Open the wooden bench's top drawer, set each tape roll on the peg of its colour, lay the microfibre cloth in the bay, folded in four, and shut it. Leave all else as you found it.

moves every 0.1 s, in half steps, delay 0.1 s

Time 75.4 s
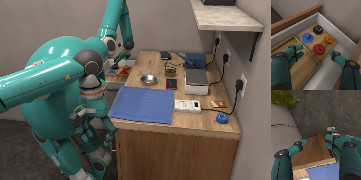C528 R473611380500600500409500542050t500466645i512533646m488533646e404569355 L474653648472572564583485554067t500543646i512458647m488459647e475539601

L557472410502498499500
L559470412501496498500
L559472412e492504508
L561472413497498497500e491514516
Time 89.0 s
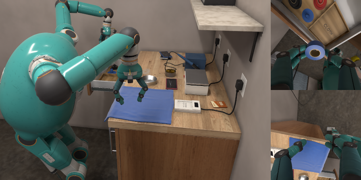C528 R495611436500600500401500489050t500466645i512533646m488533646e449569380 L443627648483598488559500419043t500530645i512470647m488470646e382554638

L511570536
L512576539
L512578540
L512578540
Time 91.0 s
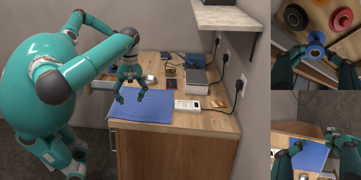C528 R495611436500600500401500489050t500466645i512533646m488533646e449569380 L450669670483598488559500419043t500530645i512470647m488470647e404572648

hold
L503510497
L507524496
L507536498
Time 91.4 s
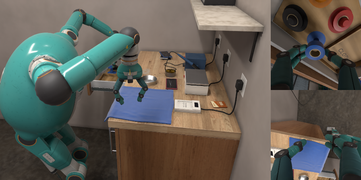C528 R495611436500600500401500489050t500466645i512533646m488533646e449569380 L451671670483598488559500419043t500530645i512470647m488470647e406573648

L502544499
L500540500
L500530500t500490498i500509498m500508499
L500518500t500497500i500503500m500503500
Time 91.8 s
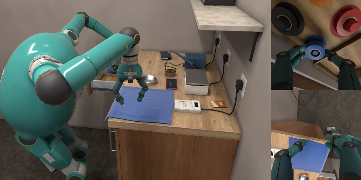C528 R495611436500600500401500489050t500466645i512533646m488533646e449569380 L451679670483598488559500419043t500530645i512470647m488470647e408576649

Lt500501500i500499500m500499500
Lt500502500i500498500m500498500
Lt500503500i500497500m500497500
Lt500504500i500496500m500496500
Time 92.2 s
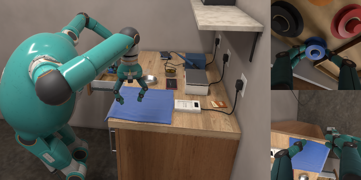C528 R495611436500600500401500489050t500466645i512533646m488533646e449569380 L451680670483598488559500419048t500533646i512468647m488468647e409578649

Lt500505500i500496500m500496500
hold
Lt500502500
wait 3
R501508511500502500500 L500486500
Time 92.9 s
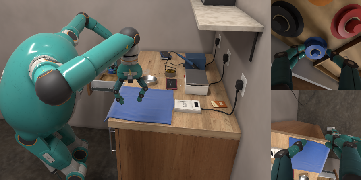C528 R495611436500600500401500489050t500466645i512533646m488533646e449569380 L451680670483598488559500419056t500538646i512464647m488464647e409578649

R504520524500506500500 L501470496
R509538544500512500500t500504500i500498500m500498500 L508454477500498500500
R512552563500518500500t500500501i500501500m500501500 L519444453501494498500t500496500i500504500m500504500
R513564576500522500500t500503500i500498500m500498500 L527444429501492498500t500496499i500503499m500503499
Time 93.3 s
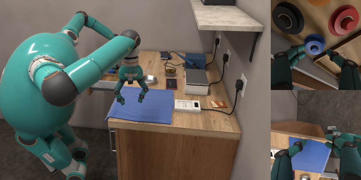C528 R496617443500600500400500496048t500467645i512532646m488532646e457573384 L452673666484598488560500420056t500538646i512464647m488464647e405572648

R513568582501524498500t500499500i500500501m500500501 L535452410501492498500t500497500i500503500m500503500
R514566580501522498500 L535458402500492500500t500496499i500503499m500503499
R512558572500518500500 L537460400501492498500t500492498i500506499m500506499
R509542552500514500500 L535462400499490498500t500498500i500502500m500502500
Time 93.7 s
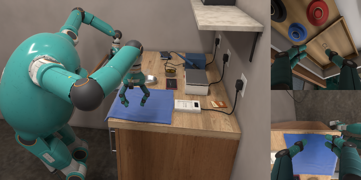C528 R499629458500600500401500510048t500467645i512532647m488532647e469581391 L459664650486598488564500423049t500534645i512467646m488467646e403569647

R506526533501508498500 L535462400499486496500t500502501i500499501m500499501
R502512515501504498500 L535462400501484496500
L536462398501484496500
L537464400501482496500
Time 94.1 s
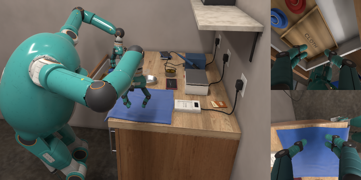C528 R500635466500600500402500518048t500467645i512532647m488532647e476585396 L467655628490599488571499429047t500532645i512469647m488469647e405569647

L539466403503478497500e546514500
L541466401503478497500
L543466400503478497500
L543470402503478497500
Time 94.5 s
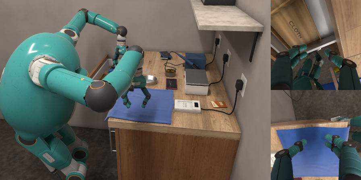C528 R500635466500600500402500518048t500467645i512532647m488532647e476585396 L475647607495599490580498440048t500533646i512468647m488468647e415572647

L545472400503478497500
L547476403502478499500e595518472
Re499494498 L549478401504480499500
L549478401504482499500
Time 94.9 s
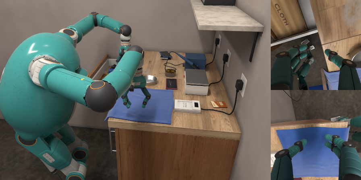C528 R500636466500600500402500518048t500467645i512532647m488532647e476585396 L485641585498600492589498454048t500533646i512468647m488468647e434577643

L550480399504482499500
L549484401504484499500
L552488400502484499500
L552490400502484501500e581500414
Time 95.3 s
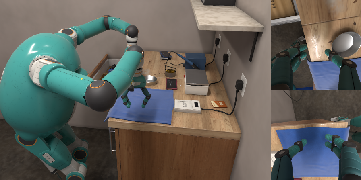C528 R500635466500600500402500518048t500467645i512532647m488532647e476585396 L496637564500600495594499466048t500533646i512468647m488468647e456580630

L551492402504484501500e575496406
L548494407504486499500e565498406
L541500416504488499500e552500415
L531498440502490499500
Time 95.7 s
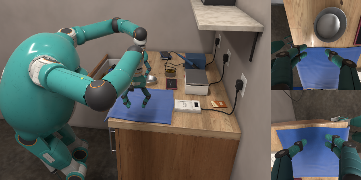C528 R500636466500600500402500518048t500467645i512532647m488532647e476585396 L507635543499600498597500477048t500533646i512468647m488468647e472580610

L518500463502492499500
L509500484
L502500494
hold
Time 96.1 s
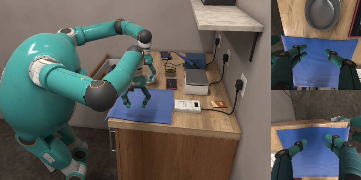C528 R500635466500600500402500518048t500467645i512532647m488532647e476585396 L512635534500600500598500483048t500533646i512468647m488468647e478580600

L500500500
R500502500 L500502500
R501510498 L502510501
R499520498 L504520499
R499536498 L509536498
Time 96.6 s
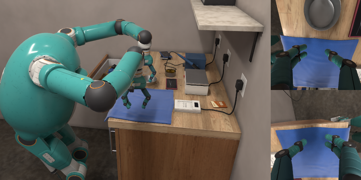C528 R500638466500600500402500518048t500467645i512532647m488532647e475586396 L513637534500600500598500482048t500533646i512468647m488468647e478581600

R499548498 L509548496
R499548498 L505548497
R498538499 L502538499
R500526500 L500528500
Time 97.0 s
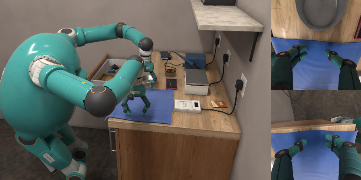C528 R499646466500600500402500518048t500467645i512532647m488532647e475589395 L514646533500600500598500482048t500533646i512468647m488468647e479585599

R500520500 L498520499
L500512500
hold
R500502500
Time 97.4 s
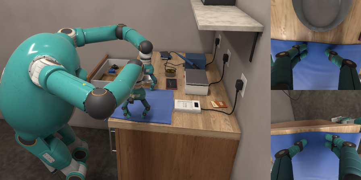C528 R499649466500600500402500518048t500467645i512532647m488532647e475591395 L514649533500600500598500482048t500533646i512468647m488468647e479587599

Ri500500499m500500499
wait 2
R500504500
R500506500
hold
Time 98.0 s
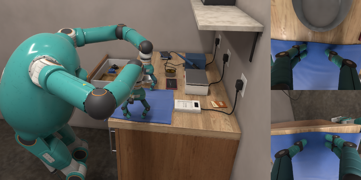C528 R499650466500600500402500518048t500467645i512532646m488532646e475591395 L514649533500600500598500482048t500533646i512468647m488468647e479587599

R502504501i500500501m500500501
Lm500500499
hold
Rt500504500i500497500m500497500 Lt500496500i500504500m500504500
Rt500505500i500495500m500495500 Lt500495500i500505500
Lt500495500
Rt500505500i500495500 Lt500495500i500505500m500505500
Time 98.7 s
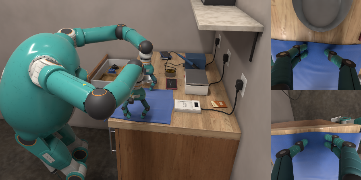C528 R499650466500600500402500517043t500470645i512530646m488530646e475591395 L514649533500600500598500482043t500530646i512470647m488470646e479587599

Rt500505500i500496500m500496500 Lt500495500i500505500m500505500
Rt500505500i500496500m500496500 Lt500495500i500505500m500505500
Rt500505500i500496500m500496500 Lt500495500i500505500m500505500
Rt500505500i500496500m500496500 L499506502499500502500t500495500i500505500m500505500
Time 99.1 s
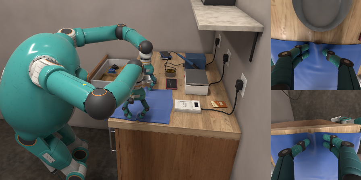C528 R499650466500600500402500518034t500475645i512526646m488526646e475591395 L514649533500600500598500482034t500526646i512474647m488475646e479587599

Rt500505500i500496500m500496500 Lt500495500i500505500m500505500
Rt500505500i500496500m500496500 Lt500495500i500505500m500505500
Rt500505500i500496500m500496500 Lt500495500i500505500m500505500
Rt500505500i500496500m500496500 Lt500495500i500505500m500505500
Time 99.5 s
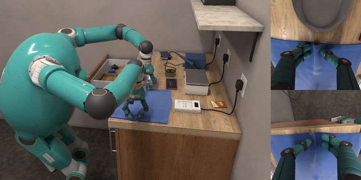C528 R499650466500600500402500518025t500480645i512522646m488523646e475591395 L514649533500600500598500482024t500521646i512479646m488480646e479587599

Rt500505500i500496501m500496501 Lt500495500i500505500m500505500
Rt500505500i500496501m500496501 Lt500495500i500505500m500505500
Rt500505500i500496500m500496500 Lt500495500i500504500m500505500
Rt500505500i500495500m500495500 Lt500495500i500504500m500505500
